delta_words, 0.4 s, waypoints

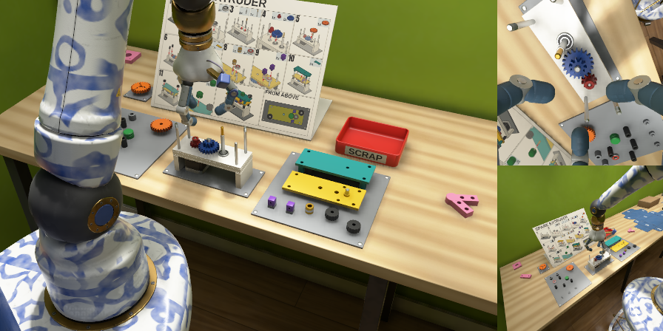R -100 556 880, -1 100 2, -100 0 -8, 52, tips 0 -34 136, 30 17 138, -30 17 137. Base. Camera 694, -1 62 79, 100 1 0

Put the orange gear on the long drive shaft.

R left 52 down 7 away 68 tipnear 1 cw 11 open 15t500491508i506503506m494503506 B500500500
